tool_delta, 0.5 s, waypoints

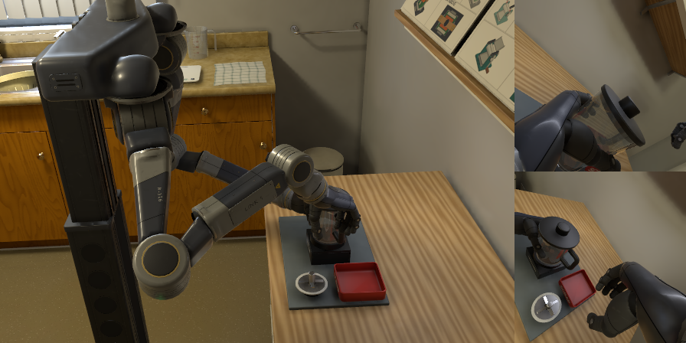R 132 703 955, 0 100 0, 84 0 54, 39, tips 15 19 124, 21 74 125, 4 74 125, -13 74 122, -27 76 110. L 159 795 1134, 28 0 -96, -96 0 -28, 90, tips 15 6 124, 21 -103 124, 4 -93 126, -13 -95 121, -28 -106 101. Base. Camera 929, -2 50 87, 100 4 0

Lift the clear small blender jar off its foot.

R499500500500500500501t500500500i500499500m500500500r500500500l500500500 L542490482501500501485t499486503i500508502m501511499r500501500l500500500 B500500500
